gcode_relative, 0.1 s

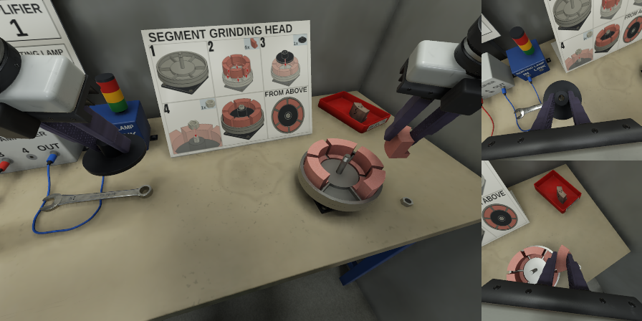R 424 -324 996, 33 -18 -93, -47 -88 0, 25. L 416 200 1010, 45 -5 -89, -11 -99 0, 34. Base. Head -3 46. Camera 151 -5 1227, 70 -4 -72, -6 -100 0

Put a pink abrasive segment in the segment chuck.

T1 G91 G1 X-5.0 Y7.5 Z1.7 A0.0 B0.1 C6.5 S0.0
T2 G91 G1 X0.0 Y0.0 Z0.0 A0.0 B0.0 C0.0 S0.0
